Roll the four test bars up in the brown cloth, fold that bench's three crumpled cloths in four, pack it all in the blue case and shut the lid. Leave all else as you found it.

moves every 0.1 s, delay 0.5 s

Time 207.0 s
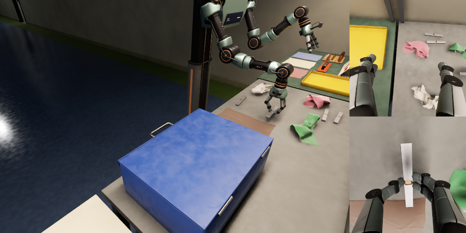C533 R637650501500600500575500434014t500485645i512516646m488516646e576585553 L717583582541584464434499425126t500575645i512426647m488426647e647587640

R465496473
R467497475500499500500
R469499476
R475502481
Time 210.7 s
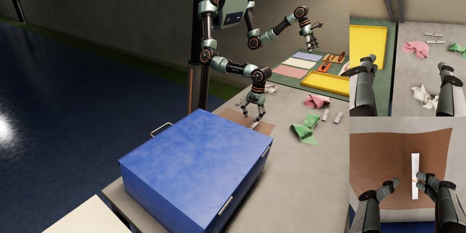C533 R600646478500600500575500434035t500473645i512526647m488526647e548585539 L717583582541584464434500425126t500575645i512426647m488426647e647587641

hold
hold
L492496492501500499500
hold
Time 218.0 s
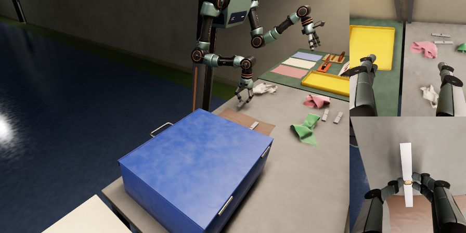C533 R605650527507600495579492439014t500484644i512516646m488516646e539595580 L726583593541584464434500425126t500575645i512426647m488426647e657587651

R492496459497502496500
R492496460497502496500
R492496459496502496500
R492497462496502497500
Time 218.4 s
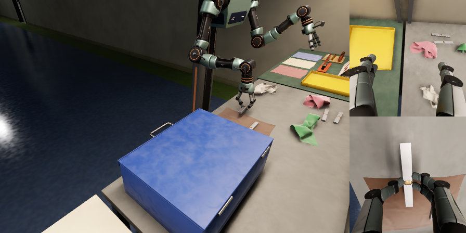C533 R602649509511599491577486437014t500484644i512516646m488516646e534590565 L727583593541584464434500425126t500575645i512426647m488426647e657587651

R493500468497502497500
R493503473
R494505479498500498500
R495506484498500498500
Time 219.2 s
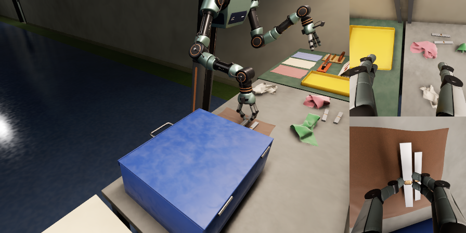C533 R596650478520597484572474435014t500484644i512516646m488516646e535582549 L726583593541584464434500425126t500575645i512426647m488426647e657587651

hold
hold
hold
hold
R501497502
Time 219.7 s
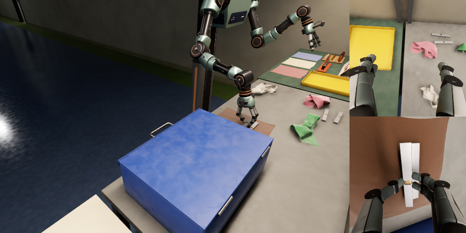C533 R595652475521596482572473436014t500484644i512515646m488516646e536581548 L726583593541584464434500425126t500575645i512426647m488426647e657587651

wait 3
R500500501499500499500
R500503501
R500505502499500499500
R500504501499500499500
R500504501499500498500
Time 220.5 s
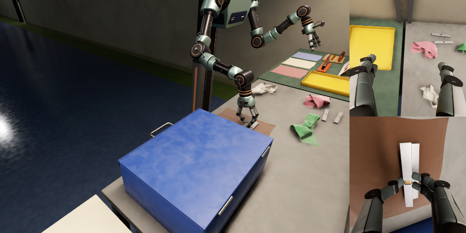C533 R596651475521596482572473436014t500484644i512515646m488516646e536581548 L726583593541584464434500425126t500575645i512426647m488426647e657587651

R501503501
R500501502499500499500
R500499502499500500500
hold
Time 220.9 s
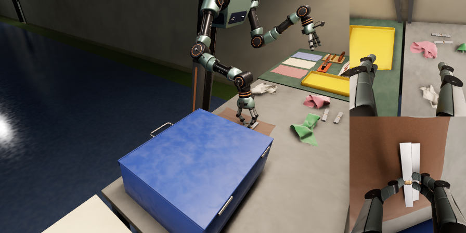C533 R596654475522596481571471436014t500484644i512515646m488516646e536582549 L726583593541584464434500425126t500575645i512426647m488426647e657587651

hold
R500500501t500518492i500485495m500485494
Rt500506498i500495499m500495499
R499499502t500499500i500501500m500501500
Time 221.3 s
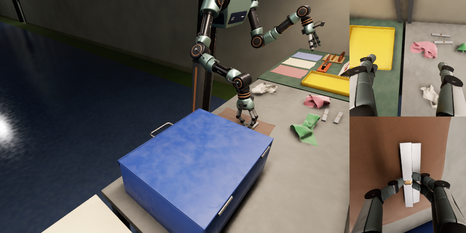C533 R596655475524595480571469437014t500484644i512515646m488516646e536582550 L726583593541584464434500425126t500575645i512426647m488426647e657587651

Rt500498500i500502500m500502500
R500499501t500498500i500503500m500503500
Rt500496500i500505500m500505500
Rt500493500i500507500m500509500
Ri500506500m500507500
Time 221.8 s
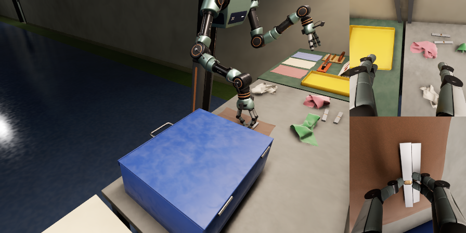C533 R596655475523595480571469437017t500482645i512516646m488516646e536582550 L726583593541584464434500425126t500575645i512426647m488426647e657587651

hold
hold
Rt500498501
R500498501t500498501
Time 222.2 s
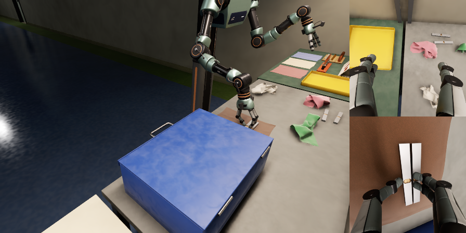C533 R596655475523595480571469437025t500478645i512521646m488521646e536582550 L726583593541584464434500425126t500575645i512426647m488426647e657587651

R500496501t500497501
R499493501
R500489502t500499500
R504485505501500502500
R509481509503500504500t500501500
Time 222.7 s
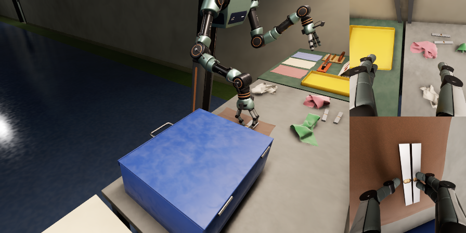C533 R596655475523595480571469437033t500475645i512524646m488525646e536582550 L726583593541584464434500425126t500575645i512426647m488426647e657587651

R516477514506499506500
R520476518507499508500
R514483513505500506500
hold
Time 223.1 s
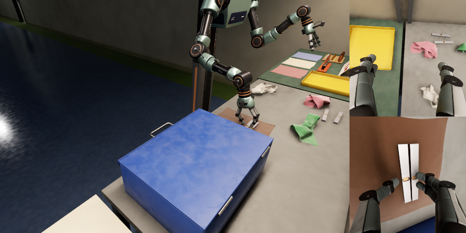C533 R597651476522595480571470436035t500473646i512525646m488525646e535582549 L726583593541584464434500425126t500575645i512426647m488426647e657587651

hold
hold
hold
hold
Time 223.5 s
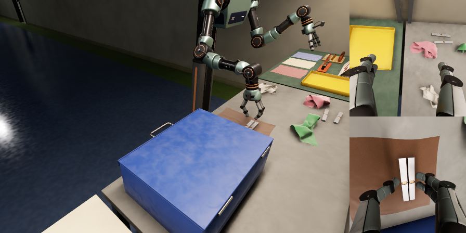C533 R603643481514598488574482435034t500474646i512525646m488525646e542583548 L727583593541584464434500425126t500575645i512426647m488426647e657587651

R501500501
hold
hold
hold
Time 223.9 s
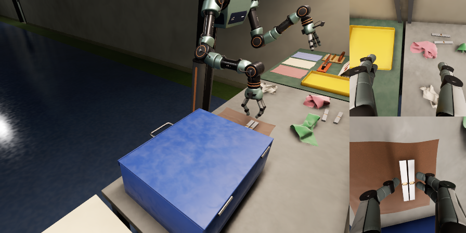C533 R603643481513598489574482435034t500474646i512525646m488525646e542583548 L726583593541584464434500425126t500575645i512426647m488426647e657587651

L495506509503507499500
L490513516507514499500
L488517520509517498500
L488516520508517498500
L487516519508517499500
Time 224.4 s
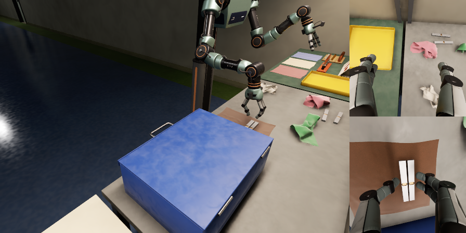C533 R603643481513598489574482435034t500474646i512525646m488525646e543583548 L726583593541584464434500425126t500575645i512426647m488426647e657587651

L487516518508517499500
L488516518508517499500
L488516519509517498500
L488516519509517498500
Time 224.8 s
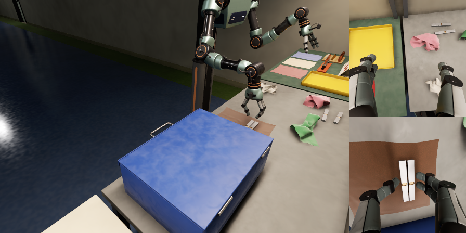C533 R603643481513598489574482435034t500474646i512525646m488525646e543583548 L722589598536587465421508439126t500575645i512426647m488426647e656591659

L487516519509517499500
L488516519508517499500
L488516518508517499500
L488516518508517498500
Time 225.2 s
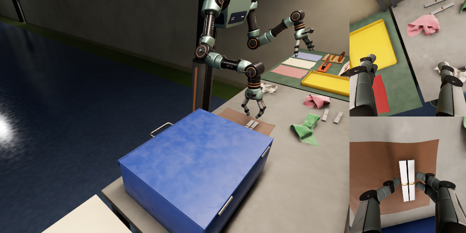C533 R603643481513598489574482435034t500474646i512525646m488525646e543583548 L717596606529590468409516461126t500575645i512426647m488426647e654593668

L488516518508517498500
R499499501 L488516518508516499500
L488516518509516499500
L487515518508517498500
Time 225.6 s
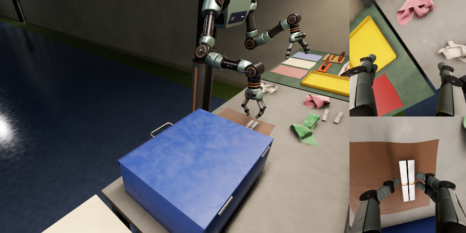C533 R603643481513598489574482435034t500474646i512525646m488525646e543583548 L712603614524593472403521488126t500575645i512426647m488426647e651595676

L486514518507517499500
L486513518506518499500
L485510517505518499500
L484509517504519500500
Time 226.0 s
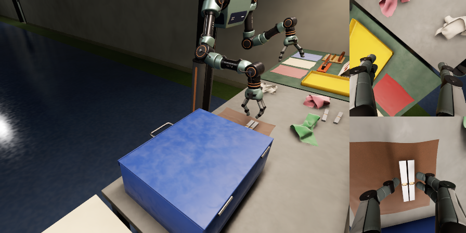C533 R603643481513598489574482435034t500474646i512525646m488525646e543583548 L707610621520596478404523515126t500575645i512426647m488426647e647596682

L484508517504519500500
L484508517503519500500
L483508517503518500500
L483508517503518501500
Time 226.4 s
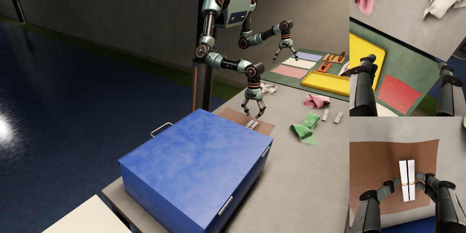C533 R603643481513598489574482435034t500474646i512525646m488525646e543583548 L701616628517597483412523541126t500575645i512426647m488426647e642596690

L483508517503519501500
L484507516503519500500
L483508517503519500500
L484508516503518500500
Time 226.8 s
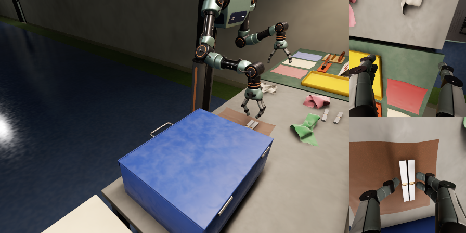C533 R603643481513598489574482435034t500474646i512525646m488525646e543583548 L694620635513598484426520564126t500575645i512426647m488426647e638595700

L484508516503518500500
L483508517503519500500
L483507517503519500500
L483508517503519501500
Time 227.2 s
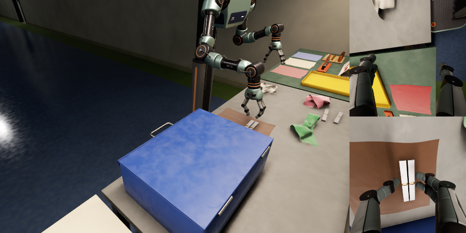C533 R603643481513598489574482435034t500474646i512525646m488525646e543583548 L687623641509599486447517583126t500575645i512426647m488426647e635592710

L484508516503518501500
L484508516503518500500
L483508516503519500500
L483507516503519500500
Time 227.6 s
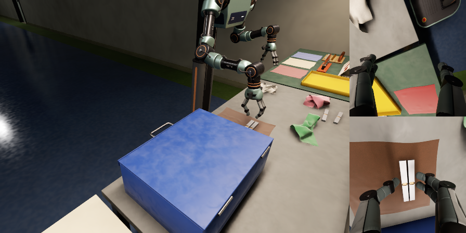C533 R603643481513598489574482435034t500474646i512525646m488525646e543583548 L680627648505599488471513595126t500575645i512426647m488426647e631589718

L483507517504519500500
L484508516503518500500
L484508516503518500500
L483508517503519500500
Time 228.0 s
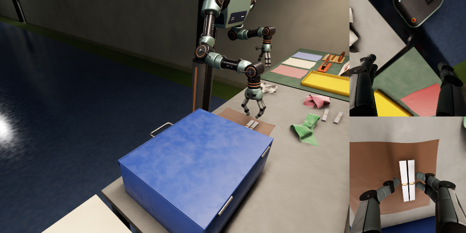C533 R603643481513598489574482435034t500474646i512525646m488525646e543583548 L673631655502600492498508600126t500575645i512426647m488426647e626585724

L484507516503518500500
L489504510502511500500
hold
hold
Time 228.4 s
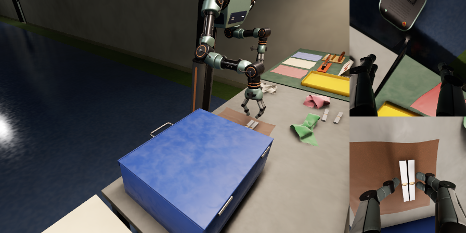C533 R603643481513598489574482435034t500474646i512525646m488525646e543583548 L666634661500600496525504597126t500575645i512426647m488426647e619581728

hold
L500500501
R501498503
R511495513502506501500
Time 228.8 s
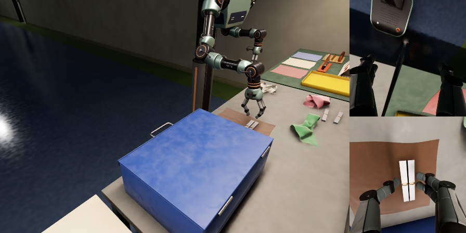C533 R603643481513598489574482435034t500474646i512525646m488525646e543583548 L661637666500600500544500590126t500575645i512426647m488426647e613579729

R522492523503512502500
R530489529504516503500
R530488530504516503500
R529489529504516503500
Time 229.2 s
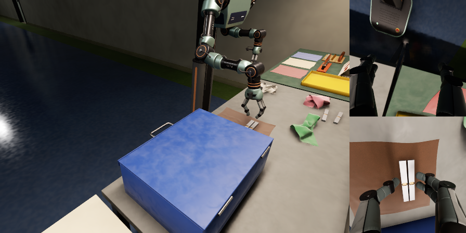C533 R603643481513598489574482435034t500474646i512525646m488525646e543583548 L661637666500600500544500590126t500575645i512426647m488426647e613579729

R529489529504516503500
R529489529504516503500
R529489529504516502500
R528490528504515502500
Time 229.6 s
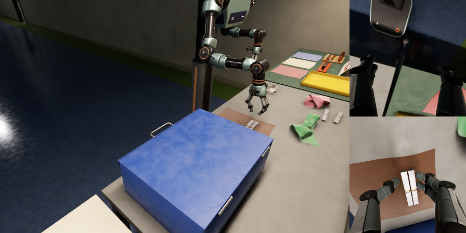C533 R612640491509599491562488422034t500474646i512525646m488525646e553587553 L661637666500600500544500590126t500575645i512426647m488426647e613579729

R527490527504514502500
R516494518503509502500
R505497507
hold
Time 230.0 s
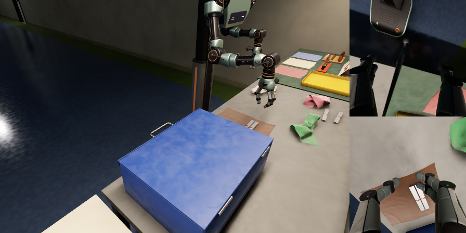C533 R624636503503600496543495410034t500474646i512525646m488525646e567589560 L661637666500600500544500590126t500575645i512426647m488426647e613579729

hold
hold
hold
B501499503
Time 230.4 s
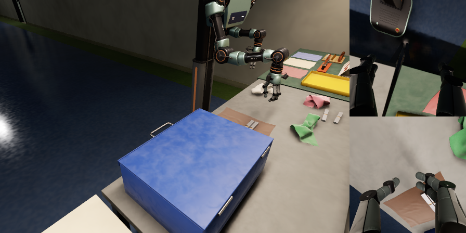C533 R633633512500600500527500404034t500474646i512525646m488525646e575589564 L661637666500600500544500590126t500575645i512426647m488426647e613579729

B506493512
B512485526
B518477539
B524470551
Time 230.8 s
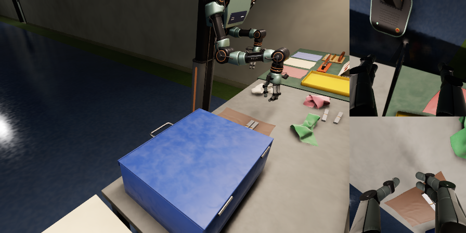C533 R633633512500600500527500404034t500474646i512525646m488525646e575589564 L661637666500600500544500590126t500575645i512426647m488426647e613579729

B530464561
B534459570
B537457576
R501500500 B538455579
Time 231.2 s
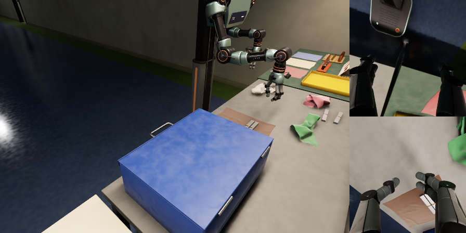C533 R640633511500600500532500405034t500474646i512525646m488525646e581589557 L660637666500600499539501592126t500575645i512426647m488426647e607579725

B538456578
B537457575
B535460571
B530465563
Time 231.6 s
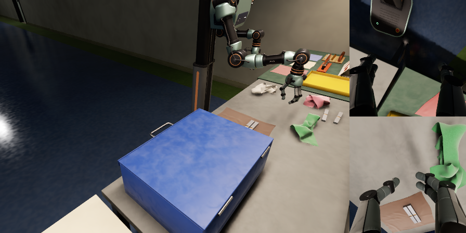C533 R664633503500600500549500413034t500474646i512525646m488525646e599589538 L656637660500600500522500598126t500575645i512426647m488426647e592579707

B525469554
B519476541
B513483529
B507492516
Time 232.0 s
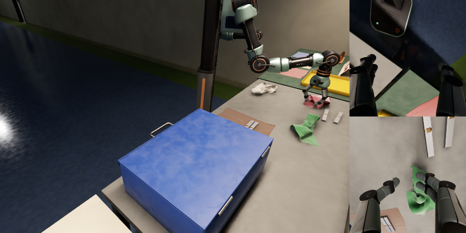C533 R696633501500600500567500426034t500474646i512525646m488525646e624589521 L652637651500600500500500600126t500575645i512426647m488426647e580579685

hold
hold
hold
hold
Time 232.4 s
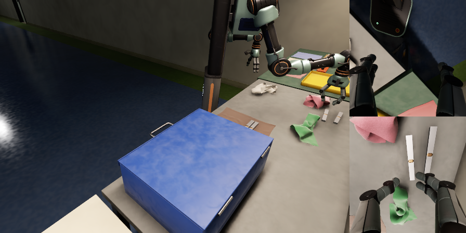C533 R716634503500600500577501436034t500474646i512525646m488525646e639589514 L651637646500600500485500599126t500575645i512426647m488426647e575578671

hold
hold
hold
hold
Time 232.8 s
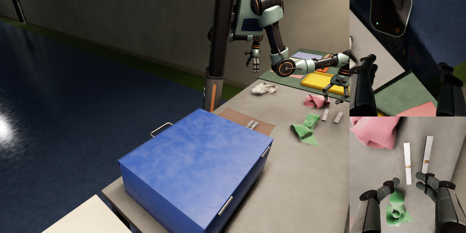C533 R718633505500600500578500438034t500474646i512525646m488525646e640589514 L651637647500600500483500599126t500575645i512426647m488426647e575578670

hold
hold
R500512501
R501525503499500499500
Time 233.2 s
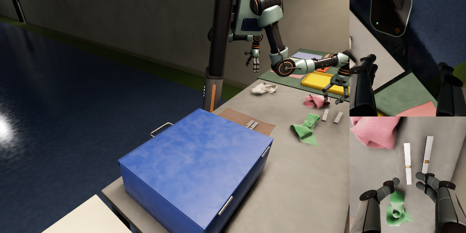C533 R718633504500600500578500438034t500474646i512525646m488525646e641589513 L651637646500600500484500599126t500575645i512426647m488426647e575579670

R501531504
R502529504499500498500
R501526503
R500523503499500499500
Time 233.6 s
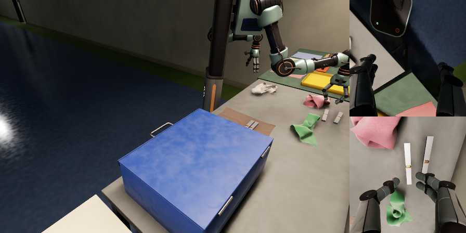C533 R718633505500600500578500438034t500474646i512525646m488525646e640589514 L651637646500600500483500599126t500575645i512426647m488426647e575579670

R500518501
R500513501
R500510500
R499508500
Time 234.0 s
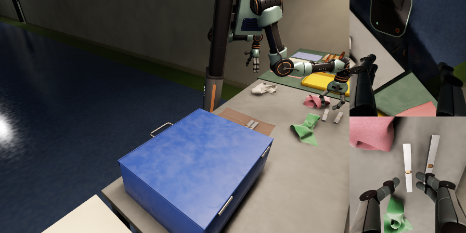C533 R719646506501600499578499438034t500474646i512525646m488525646e640590516 L651637646500600500483500599126t500575645i512426647m488426647e575579670

R499506499
R499505500
hold
hold
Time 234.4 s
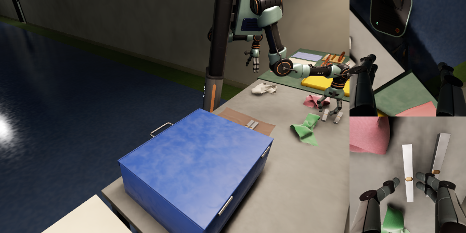C533 R719654507501600498578498438034t500474646i512525646m488525646e640590517 L651637646500600500484500599126t500575645i512426647m488426647e575579670

hold
hold
hold
R499500499
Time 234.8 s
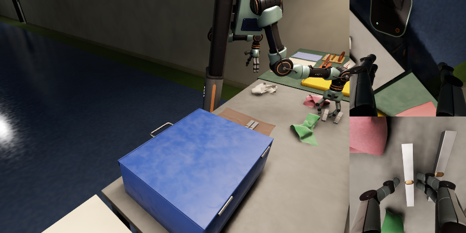C533 R719657507502600498578498438034t500474646i512525646m488525646e640590517 L651637646500600500484500599126t500575645i512426647m488426647e575579670

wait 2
Rt500505500i500496500m500496500
hold
R499500499t500505500i500496500m500496500
Rt500505500i500496500m500496500
Rt500505500i500496500m500496500
Rt500505500i500496500m500496500
Rt500505500i500501500m500496500
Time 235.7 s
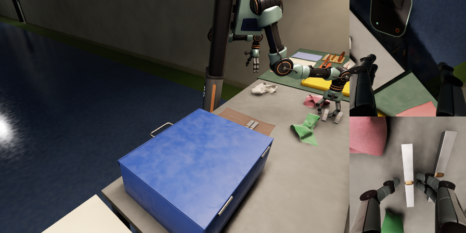C533 R720657507501600498578498438029t500477646i512522646m488523646e640590517 L651637646500600500483500599126t500575645i512426647m488426647e575579670

Rt500505500i500501500m500496500
Rt500504498i500496499m500497499
Rt500513494i500488496m500490496
Rt500522488i500481493m500482492
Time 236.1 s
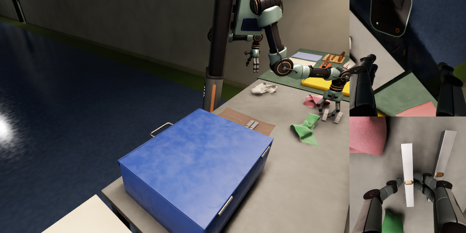C533 R720657506502600498578498438020t500482646i512519647m488519646e640590517 L651637646500600500483500599126t500575645i512426647m488426647e575579670

Rt500525487i500480492m500480492
hold
hold
hold
hold
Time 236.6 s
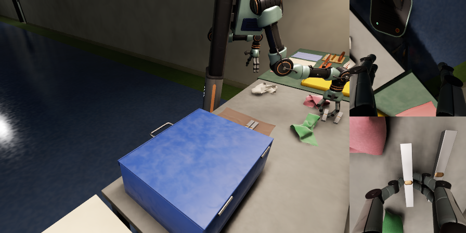C533 R720657506501600498578498438015t500485645i512517646m488517646e640590517 L651637646500600500483500599126t500575645i512426647m488426647e575579670

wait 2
R499492500
R498485500
R497480499
R495476499
R491470498
R486466497500499500500
R479467496500497500500
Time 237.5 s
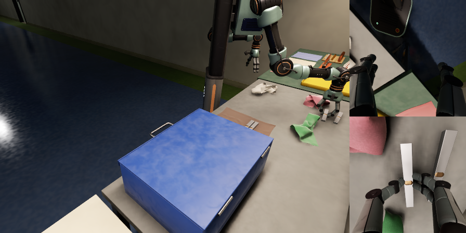C533 R719655506502600498578498438014t500485645i512517646m488517646e639590517 L651637646500600500484500599126t500575645i512426647m488426647e575579670

R474473496500495500500
R468483495500492500500
R462491495500489500500
R459497495500487501500
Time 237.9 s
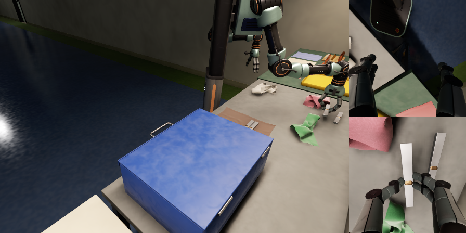C533 R717645506502600498578497438014t500485645i512517646m488517646e636591516 L651637646500600500484500599126t500575645i512426647m488426647e575579670

R458498495500486501500
R457499495500485500500
R457499494500485500500
R458499494500485500500
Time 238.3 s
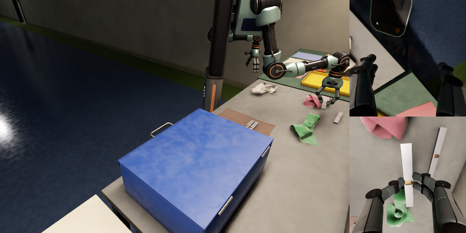C533 R705636504503600498584497445014t500485645i512517646m488517646e624594511 L651637646500600500484500599126t500575645i512426647m488426647e575579670

R458499495501485501500
R456499495500485501500
R460499495500487500500
R475499497500492500500
